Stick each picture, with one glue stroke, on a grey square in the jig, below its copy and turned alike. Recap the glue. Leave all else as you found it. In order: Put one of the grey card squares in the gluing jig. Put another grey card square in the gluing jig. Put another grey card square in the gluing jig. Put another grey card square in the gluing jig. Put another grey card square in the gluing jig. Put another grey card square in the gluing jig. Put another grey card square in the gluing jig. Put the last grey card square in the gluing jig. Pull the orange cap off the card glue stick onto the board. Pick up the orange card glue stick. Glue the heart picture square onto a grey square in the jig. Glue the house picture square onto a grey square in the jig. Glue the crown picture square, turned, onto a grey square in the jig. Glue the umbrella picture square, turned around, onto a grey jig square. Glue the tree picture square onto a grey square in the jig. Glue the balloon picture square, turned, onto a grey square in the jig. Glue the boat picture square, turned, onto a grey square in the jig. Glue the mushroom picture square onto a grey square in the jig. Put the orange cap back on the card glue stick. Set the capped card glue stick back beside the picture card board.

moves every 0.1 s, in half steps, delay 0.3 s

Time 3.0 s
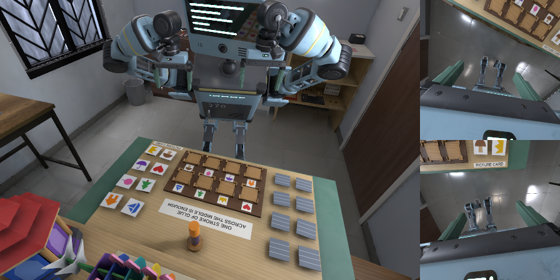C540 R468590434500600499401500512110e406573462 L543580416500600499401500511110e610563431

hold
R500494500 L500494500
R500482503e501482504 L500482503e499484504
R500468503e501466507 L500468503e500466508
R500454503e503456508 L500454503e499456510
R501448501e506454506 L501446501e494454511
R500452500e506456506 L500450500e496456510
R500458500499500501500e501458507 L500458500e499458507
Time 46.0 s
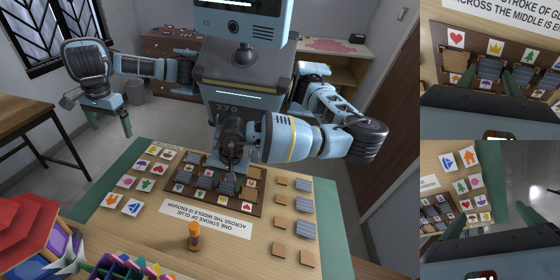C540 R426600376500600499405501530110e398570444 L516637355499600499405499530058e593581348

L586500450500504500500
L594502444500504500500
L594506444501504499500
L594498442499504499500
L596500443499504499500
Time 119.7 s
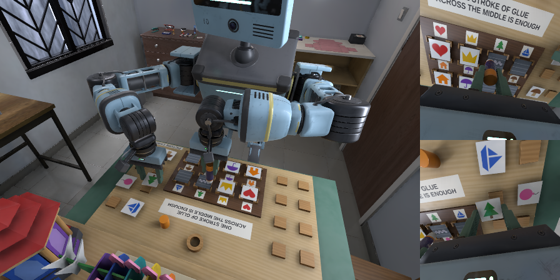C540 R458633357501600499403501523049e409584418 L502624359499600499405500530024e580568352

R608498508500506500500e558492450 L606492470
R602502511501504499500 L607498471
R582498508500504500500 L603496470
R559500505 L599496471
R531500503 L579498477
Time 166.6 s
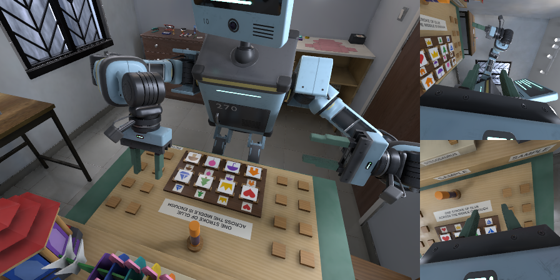C540 R460602338494596474405502530050e420565411 L556578337404499529506402517046e649617374

R456486536
R479492518
R492498506
hold
hold
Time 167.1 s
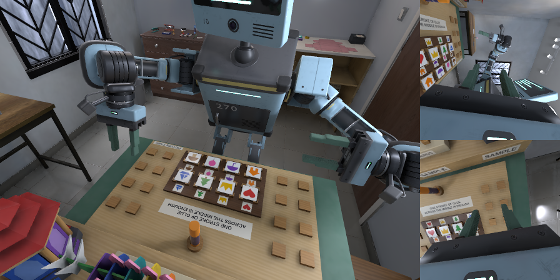C540 R444597352493596474405501530050e407566427 L556578337404499529506402517046e649617374

hold
hold
hold
hold
hold
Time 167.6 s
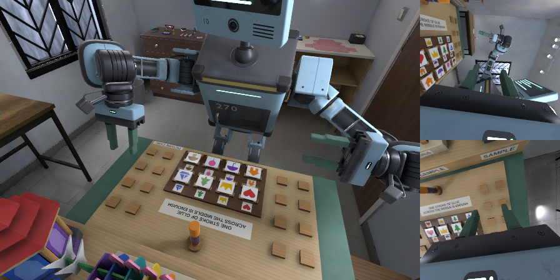C540 R443597353493596474405501530050e406566428 L556578337404499529506402517046e649617374

hold
hold
hold
hold
hold
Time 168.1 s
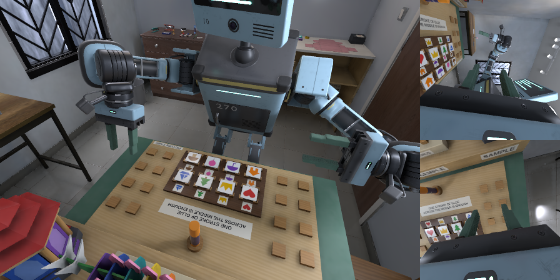C540 R443597352493596474405501530050e406566428 L556578337404499529506402517046e649617374

done
